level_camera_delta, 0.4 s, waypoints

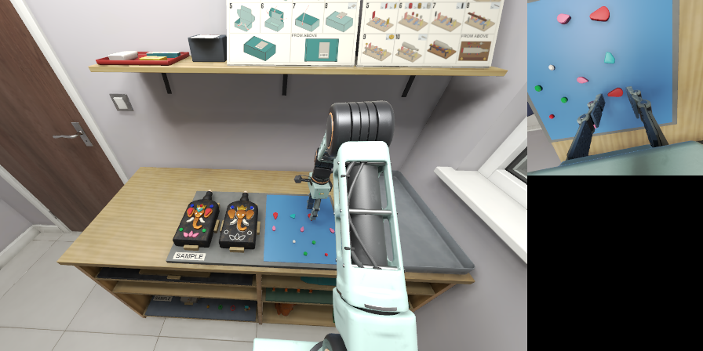R 211 666 560, -2 100 0, -3 0 100, 50. Base. Camera 734, 0 64 77, 100 0 0

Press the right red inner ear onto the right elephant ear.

R504507500500496499500
